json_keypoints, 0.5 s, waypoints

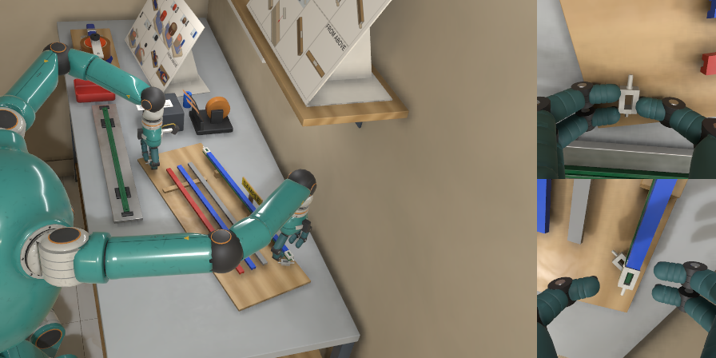R 654 -289 53, 0 -2 -100, 94 33 -1, 46, tips 0 -32 129, 12 31 131, -12 30 131. L 504 235 8, -1 0 -100, -20 -98 0, 13, tips 0 17 129, 12 -13 130, -12 -13 130. Base. Camera -171 -1181 1310, 48 60 -64, 84 -53 13
{"right": {"points": [654.9, -286.5, 173.1, 623.5, -299.5, 53.4, 685.3, -277.6, 52.8], "thumb": [0.0, -32.1, 129.4], "index": [11.5, 30.9, 130.6], "middle": [-11.5, 30.2, 130.9]}, "left": {"points": [504.8, 235.3, 127.7, 500.7, 219.5, 7.7, 507.3, 251.4, 7.7], "thumb": [0.0, 16.8, 129.1], "index": [11.5, -13.0, 130.2], "middle": [-11.5, -12.8, 130.4]}, "base": [0.0, 0.0, 0.000]}

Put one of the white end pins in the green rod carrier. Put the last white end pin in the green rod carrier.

{"right": {"points": [650.6, -288.6, 128.1, 619.6, -300.7, 8.3, 681.2, -278.9, 8.0], "thumb": [0.0, -32.0, 129.4], "index": [11.5, 31.0, 130.5], "middle": [-11.5, 30.3, 130.8]}, "left": {"points": [504.8, 235.2, 127.6, 502.0, 225.6, 7.6, 506.0, 245.2, 7.6], "thumb": [0.0, 14.2, 127.5], "index": [11.5, -11.9, 129.5], "middle": [-11.5, -10.6, 129.5]}, "base": [0.1, -0.1, 0.000]}
